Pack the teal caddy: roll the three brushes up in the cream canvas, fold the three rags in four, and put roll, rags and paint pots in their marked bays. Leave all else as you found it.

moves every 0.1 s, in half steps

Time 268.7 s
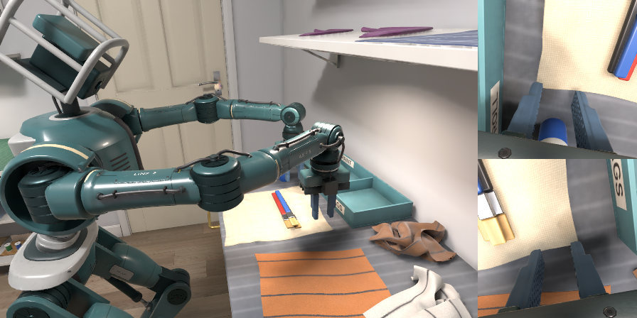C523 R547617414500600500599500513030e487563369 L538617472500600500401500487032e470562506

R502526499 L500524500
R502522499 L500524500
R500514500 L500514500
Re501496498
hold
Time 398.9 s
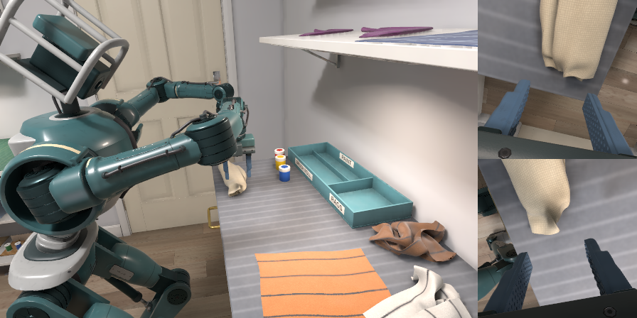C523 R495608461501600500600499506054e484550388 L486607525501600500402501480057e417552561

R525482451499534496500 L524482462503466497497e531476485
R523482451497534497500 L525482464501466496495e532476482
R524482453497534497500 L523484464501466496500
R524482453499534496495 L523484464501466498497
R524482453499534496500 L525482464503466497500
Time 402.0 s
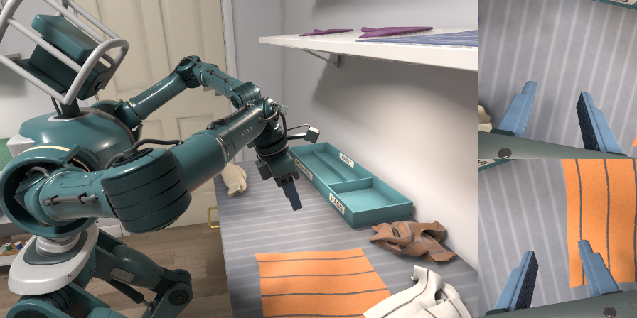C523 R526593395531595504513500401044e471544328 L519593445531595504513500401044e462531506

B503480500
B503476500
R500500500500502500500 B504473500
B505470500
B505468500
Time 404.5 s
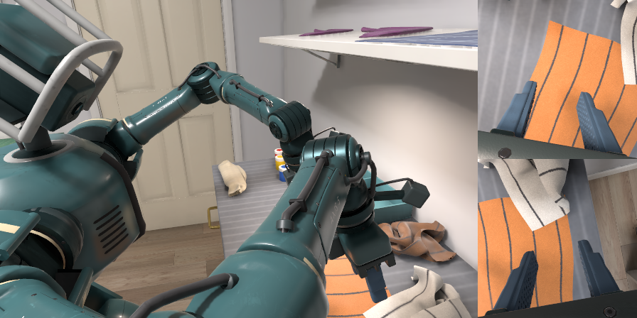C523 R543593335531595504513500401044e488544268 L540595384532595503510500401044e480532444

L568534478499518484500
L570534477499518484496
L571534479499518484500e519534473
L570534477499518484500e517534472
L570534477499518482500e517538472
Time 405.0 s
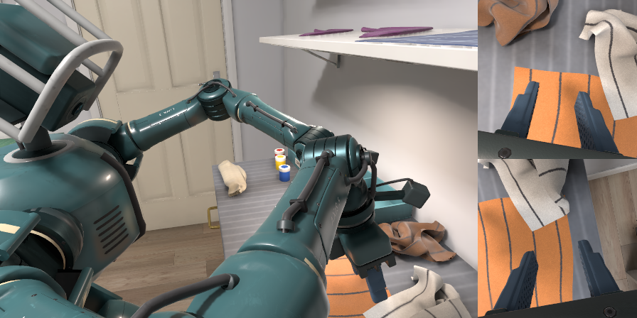C523 R543593335531595504513500401044e488544268 L557603378544590497495499400039e486542437

L570534477499518482497e517544472
L568532478499518484500e514546471
L565530479500518485500e512548469
L540520486499512490500e508530479
L513506496
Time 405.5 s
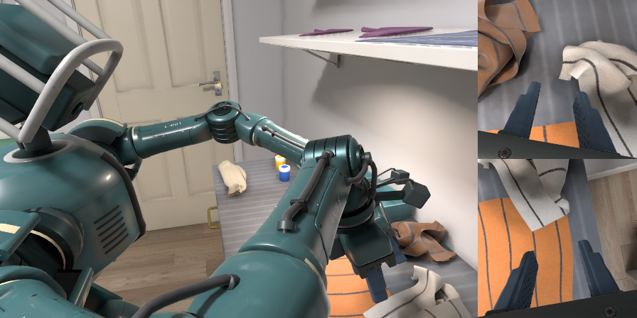C523 R543593335531595504513500401044e488544268 L575612372555583488478500402036e490553429

L502498499
hold
L499502498500500500494
L495518497
L493534496500500500492
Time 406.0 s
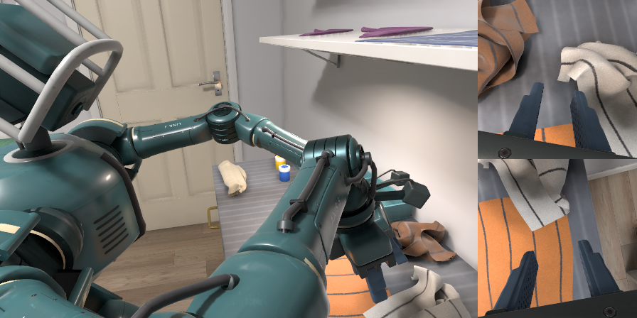C523 R543593335531595504513500401044e488544268 L575613371556582487478500403030e490554429

L491542497
L492542494
L499536496
L509524495
L513514494
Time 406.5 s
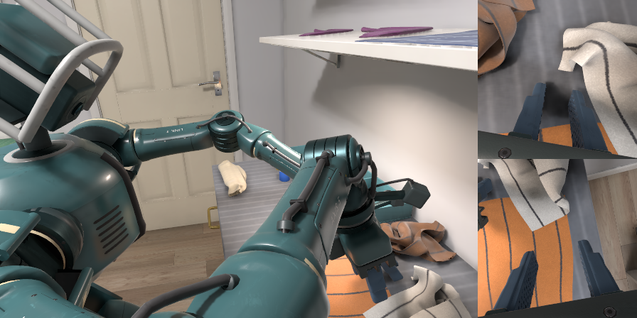C523 R543593335531595504513500401044e488544268 L574623370556582488478500402026e491559428

L517506493
L519502494
L519500494
L519500494
L520502496
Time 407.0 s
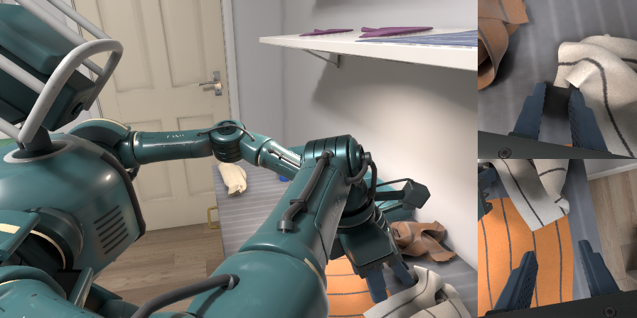C523 R543593335531595504513500401044e488544268 L579624369556582487478500403026e491563422

L522500498
L522502498
hold
hold
L502500501
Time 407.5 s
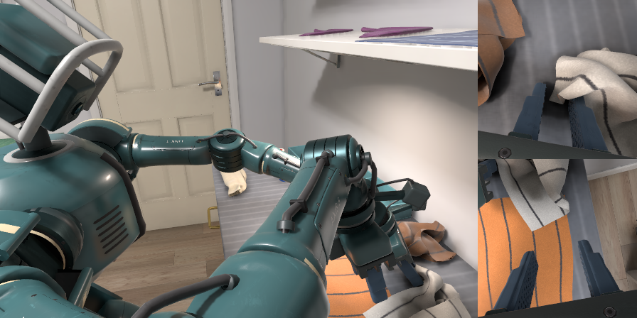C523 R543593335531595504513500401044e488544268 L583624368555582487478500403026e490567417

hold
hold
L500500500500498500494
hold
hold
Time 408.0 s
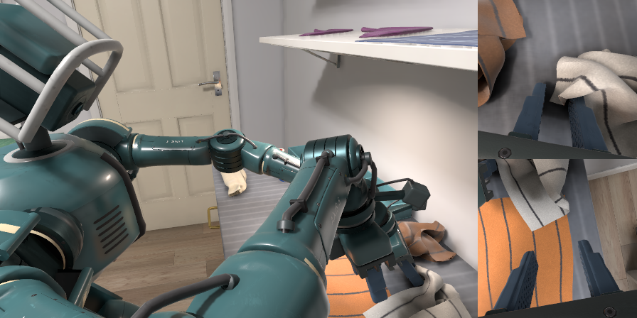C523 R543593335531595504513500401044e488544268 L583624368556582488478500402026e490567416

hold
hold
hold
L500500500500500500494
hold
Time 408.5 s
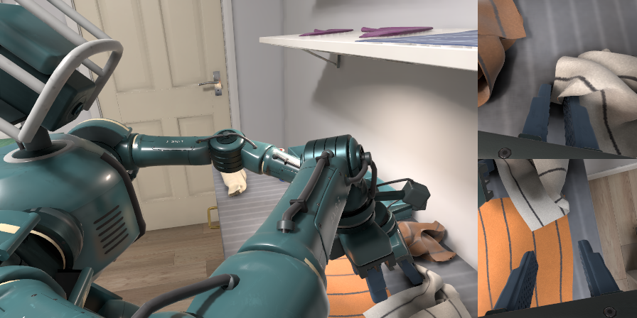C523 R543593335531595504513500401044e488544268 L583624368556582488478500402014e490567416

L499500498500500500493
L499500496500500500493
L498500494
L498500494500500500495
hold
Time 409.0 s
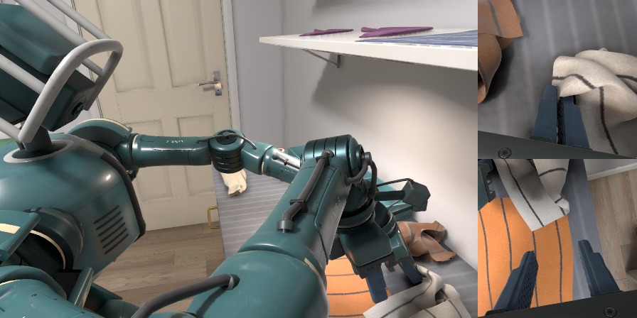C523 R543593335531595504513500401044e488544268 L583624367556582488478500402002e490567416

hold
L499502498
hold
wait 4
L499490502
L496480507
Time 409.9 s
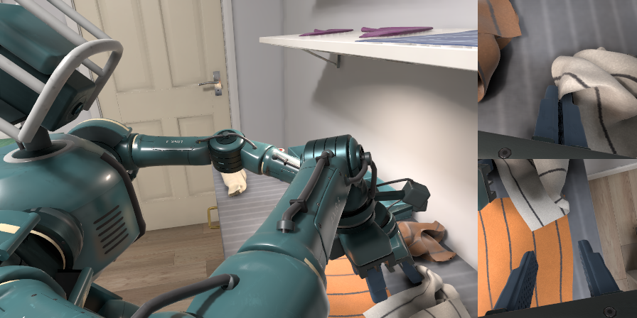C523 R543593335531595504513500401044e488544268 L582623367556582488478500402002e490566416

L497474511
R501502502500502500500 L498474513
R508518512499512498500 L491474519e499468532
R517536522500522494497 L486472529
R521544527500528492500 L484474532
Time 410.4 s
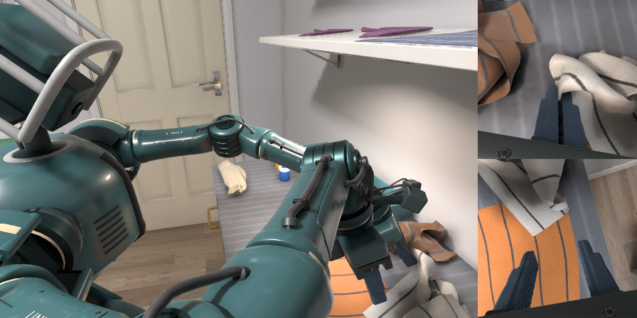C523 R545597337533594501504499400044e491544271 L580616372556582488479500402002e491559424

R520546525500528492500 L484476532
R520544525500528492500 L484474532500502500500
R518544526500528492500 L484474532
R519544528500528492500 L484476532
R518542524500526494500 L486476529
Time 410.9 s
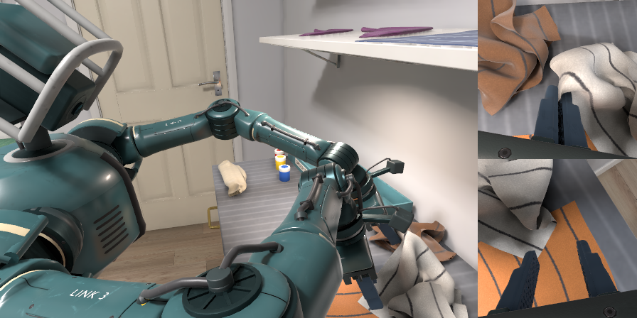C523 R550608344539592491479499402041e498548282 L577610380556582487478500403002e489552437

R510524514501516496500 L491486517
R504506505 L497494505
R500500500
hold
hold
R498498499 L498498501
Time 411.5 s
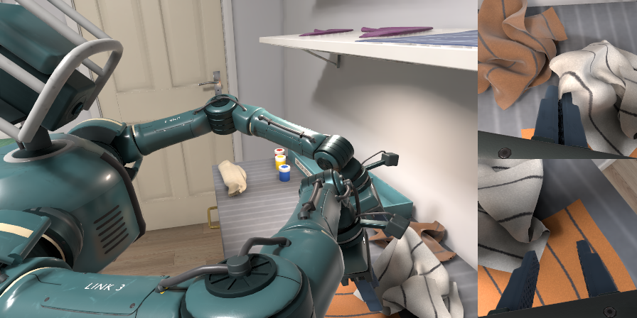C523 R552613346541591488470500405041e499549286 L575607383556582487478500403002e488551439

R487494491500492500500e492488486 L492482500499500496500e492478509
R475488485500486500500 L484466503498500492500
R468484482500484500500 L478456502498500492500
R468484482500484500500 L480456502498500492500
R469486480498482501500 L480458502498500494500
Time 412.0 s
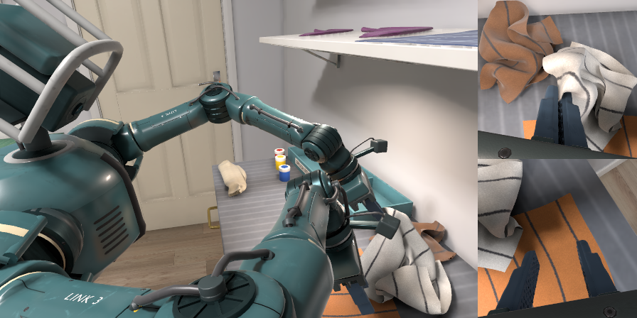C523 R546610343542591492481501402041e495547278 L571599384561578486478500402002e485543444

R469486480498482501500 L480458502498500494500
R468486482500484500500 L480458504498500492500
R468486482500484500500 L480460504500500492500e482470518
R469486486500480500500 L476460505500498492500e480466516
R468488491500478500500 L473462506498496492500e478468519
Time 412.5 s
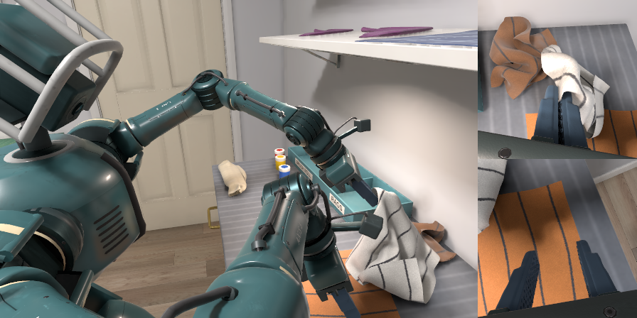C523 R537606338543590499499500400041e489546268 L565588384566574486478500402002e480535450

R467488493500478500500 L471464507498494492500
R467490493500478500500 L471464507497494490500
R468490491500478500500 L471462507497494490500
R468488491500478500500 L471462507500494492500
R467488493500478500500 L471464507500494492500
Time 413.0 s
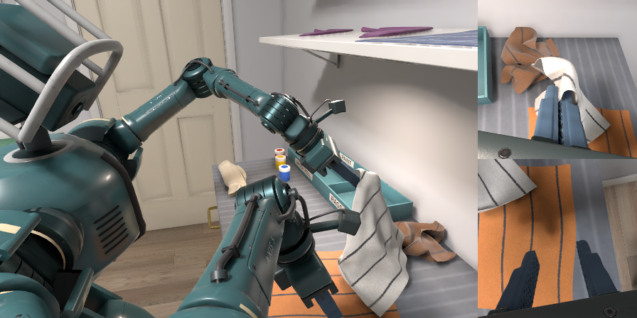C523 R528603336542590509520500402041e483547259 L557577387573567488484500401002e474528455

R467490495500478500500 L469466509498494492500
R473492502498480501500 L467476522499494496500e473478521
R478494511498482501500e492490494 L465486531499494498500
R481494514500482500500 L465492537500494500500
R481494514501482502500 L463492538501494502500
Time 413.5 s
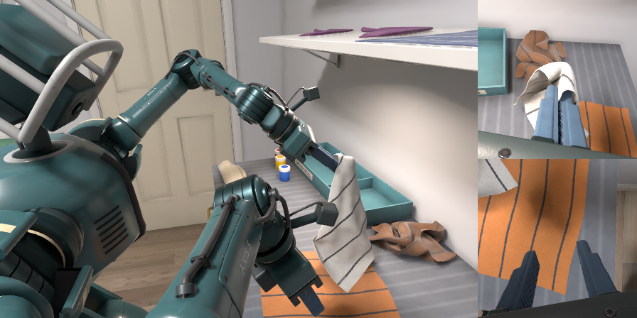C523 R521600337540590516538500408041e479546256 L548571393576564492490500401002e467524462

R481494514501484502500 L463492538500494500500
R481496514500484500500 L463492538500494500500
R482496516500484500500 L465492537500494500500
R481494514500484500500 L466492533e468492524
R488496508500490500500 L479496521501496502500e479492514
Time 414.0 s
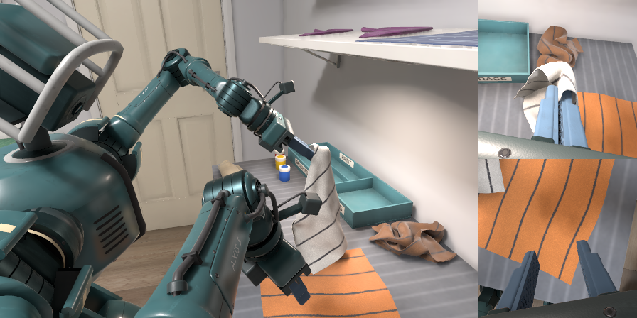C523 R515599341536591522552500415041e478546256 L538569404577564495494500400002e458523471

L494500508501498502500
hold
L502500499
hold
hold
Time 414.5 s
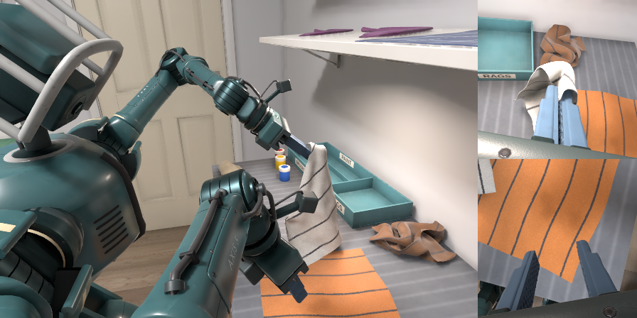C523 R515599341536591523553500415041e478546255 L537569404576565496495500400002e457522472

hold
L500498500
hold
hold
hold
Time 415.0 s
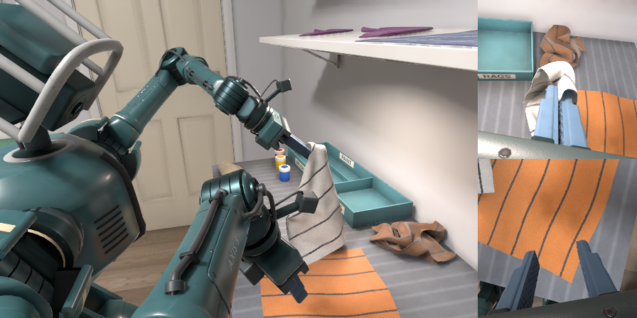C523 R515599341536591523553500415041e478546255 L537569404576565496495500400002e457522472

hold
hold
hold
hold
hold
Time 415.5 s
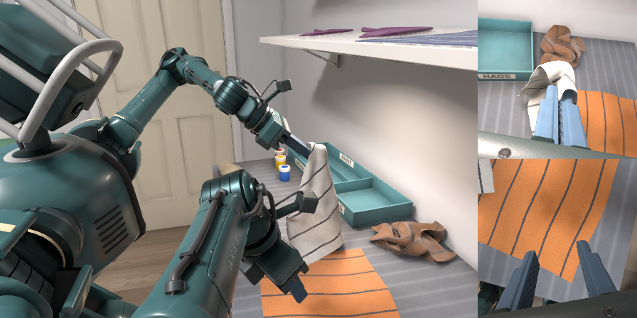C523 R515599341536591523553500415041e478546255 L537569404576565496495500400002e457522472

hold
hold
hold
hold
hold
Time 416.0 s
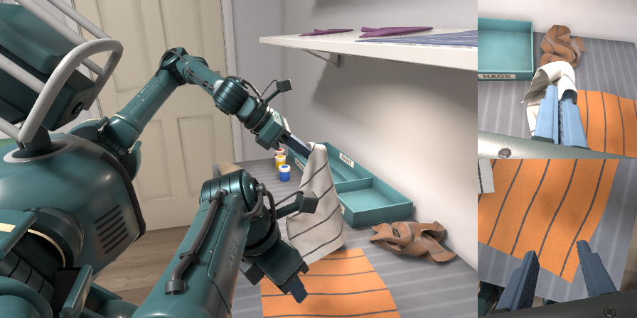C523 R515599341536591523553500415041e478546255 L537569404576565496495500400002e457522472

hold
hold
hold
hold
hold
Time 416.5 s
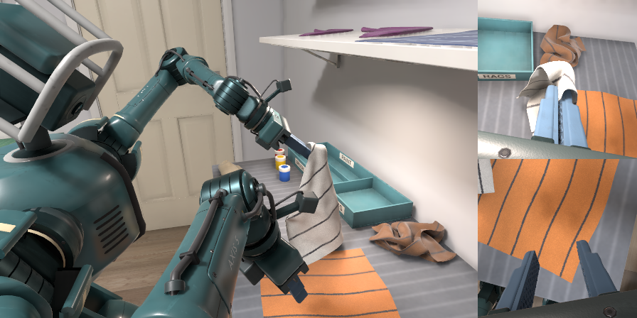C523 R515599341536591523553500415041e478546255 L537569404576565496495500400002e457522472

hold
hold
hold
hold
hold
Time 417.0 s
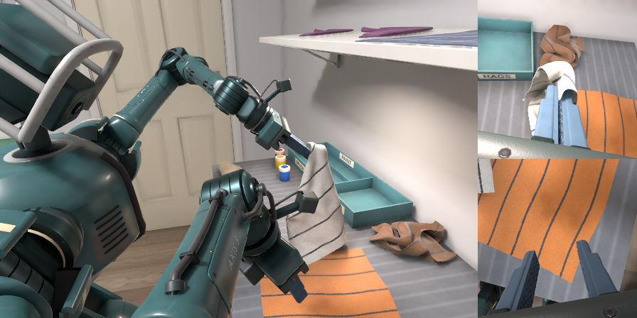C523 R515599341536591523553500415041e478546255 L537569404576565496495500400002e457522472

R503502510507490494503 L497490503499508498500
R503502518511480486506 L493480506501516496500
R502502520513478486500 L494476508499520496500
R504502522514478485504 L494478508499520496500
R504504520514478485500 L494478508499520496500
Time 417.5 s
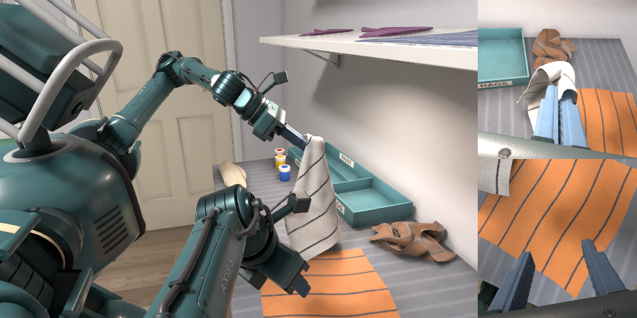C523 R516600345540584537566501425051e476550252 L536564406577562485481500402002e452525478

R502502520513478486504 L493478506499520496500
R502502520513478486500 L494476508499520496500
R504502520514476485500 L493478511499520496500
R509504524516474489500 L492478509499520496500
R517506530516474491500 L494480508499520498500
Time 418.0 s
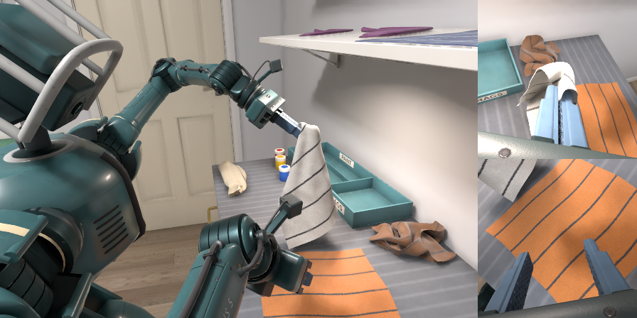C523 R517600351539573556582501442055e473556249 L534558408574560470463500407002e446530485

R520508532516474491500 L496482507499520498500
R519508530517472493504 L494482508499520498500
R519508530519472492500 L492480509499520498500
R519508530518472490500e513514509 L494480508499520498500
R519506530516472491500 L494482508499520498500e490512509
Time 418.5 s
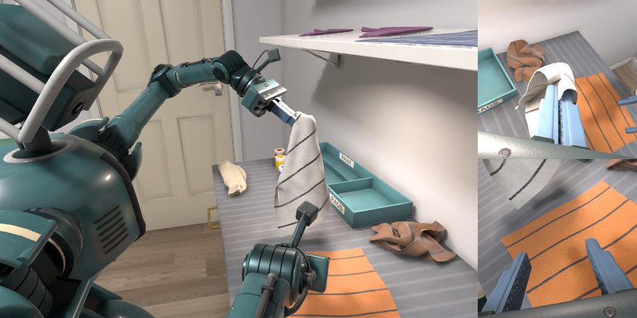C523 R522603360526560576594502466059e476561251 L532553410568558456446500416002e443535489

R519504528514474492500 L494482508499518498500
R511504517511484495500 L495486504499510498500
hold
hold
L500500500
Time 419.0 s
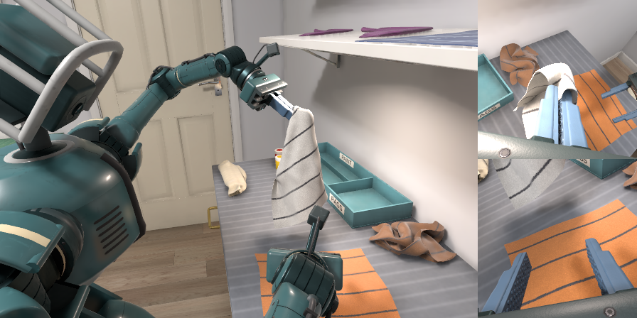C523 R525604364518553583598501478059e479565253 L531550411565557450439500421002e442536490

hold
hold
hold
hold
hold
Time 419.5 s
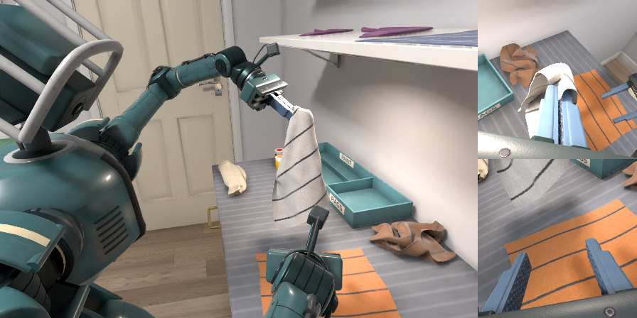C523 R525604364518553583598500478059e479565253 L531550411565558450439500421002e442536490

hold
hold
hold
hold
hold
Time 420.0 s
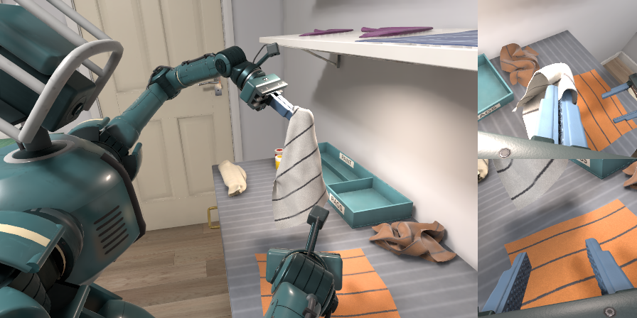C523 R525604364518553583598500478059e479565253 L531550411565558450439500421002e442536490

hold
L501500502510508493500
L499500504521514487500
L499500504527516486500
L499500504527516486500
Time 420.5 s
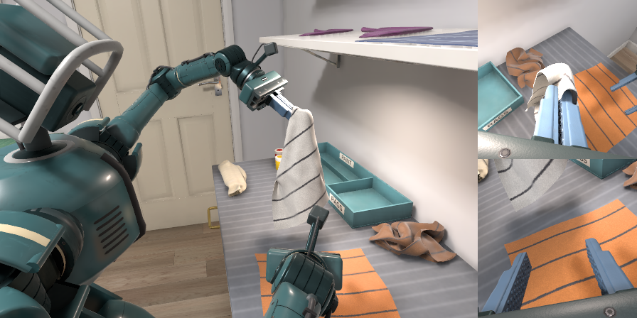C523 R525604364518553583598500478059e479565253 L531550412565559452433515427002e442536490

L499500504526516484500
L499500504526516484500
L499500504525516486500
L499500504525516486500
L499500504526516484500e496492499
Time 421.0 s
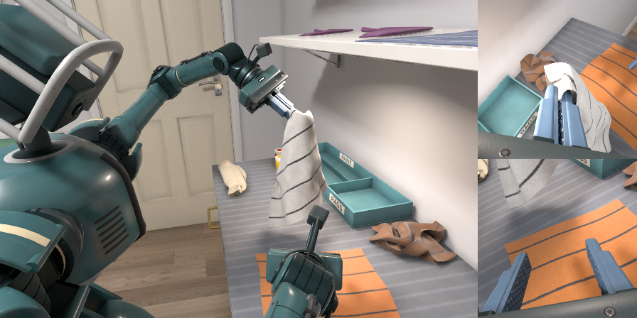C523 R525604364518553583598500478059e479565253 L531550413567561457427541445002e443536490

L499498504526516484500
L499498504526514484500
L499500504525514486500
L499498504525516486500
L499498504526516484500
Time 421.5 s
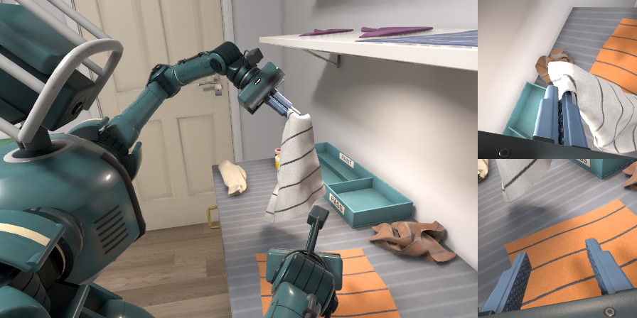C523 R525604364518553583598500478059e479565253 L530549414569561462428562469002e442534490

L499498502526516484500
L499498504525516486500
L499498504525516486500
L501498504526516484500
L499498504526516484500
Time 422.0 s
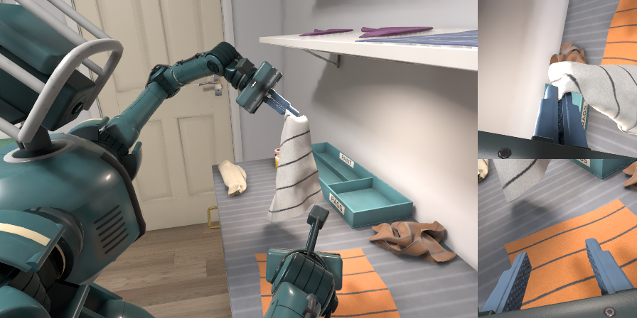C523 R525604364518553583598500478059e479565253 L530549415573560466436577497002e442535490

L499498504525516486500
L499498502525516486500e494494500
L501500502525514484500
L501498502516508489500
L501500502
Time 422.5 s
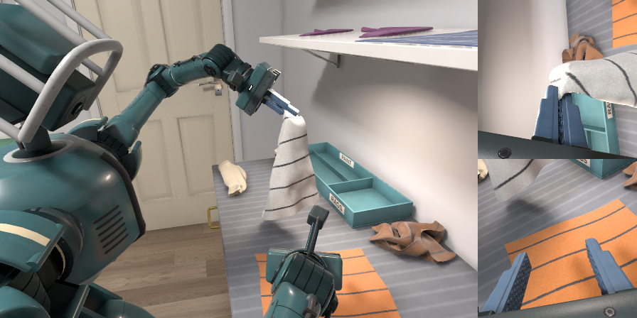C523 R525604364518553583598500478059e479565253 L530549416576557469447582521002e441534490

hold
hold
hold
hold
hold
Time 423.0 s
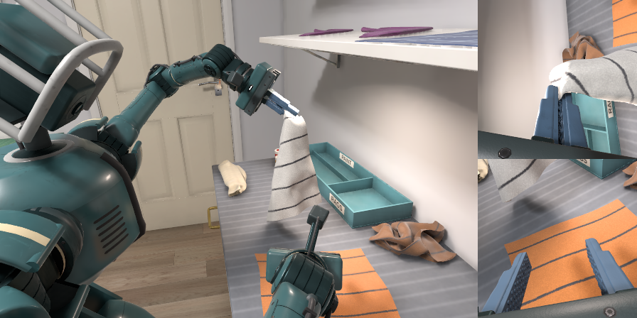C523 R525604364518553583598500478059e479565253 L530549416576557469447582522002e441534490

hold
hold
hold
hold
hold
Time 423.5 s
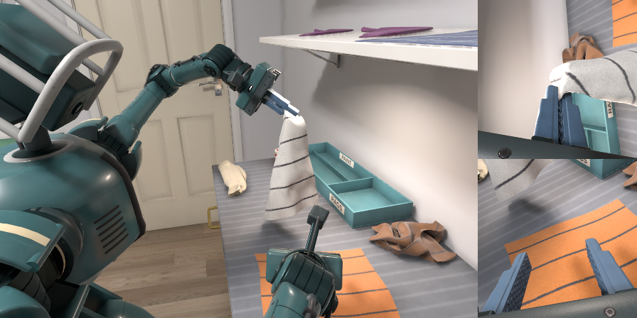C523 R525604364518553583598500478059e479565253 L530549416576557469447582522002e441534490

hold
hold
hold
hold
hold
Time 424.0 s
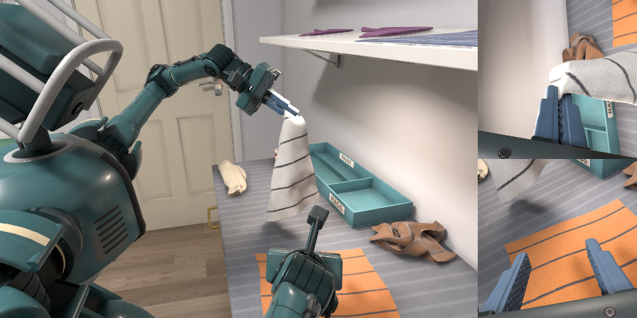C523 R525604364518553583598500478059e479565253 L530549416576557469447582522002e441534490

hold
hold
hold
hold
hold
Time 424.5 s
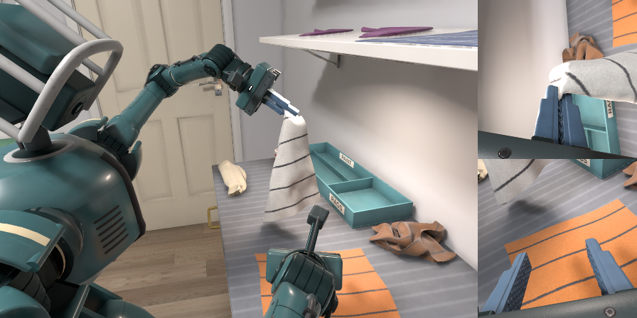C523 R525604364518553583598500478059e479565253 L530549416576557469447582522002e441534490

hold
hold
hold
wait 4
R502498499502490499500 L493500492500510500500
R502494499504482499500 L489500483500520500500
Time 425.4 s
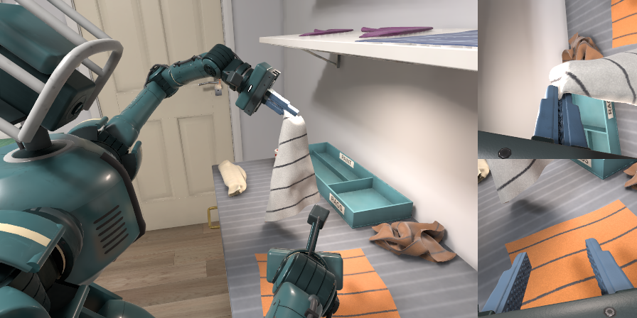C523 R525604364516552584598500481059e479566253 L530549415575557467448582523002e440535490

R502494499504478501500 L488500481500522500500
R503492497505478503500 L486498481500522500500
R503492497507478502500 L486500481500522500500
R504492499506478500500 L486500481500522500500
R502492499506478500500 L486500481500522500500
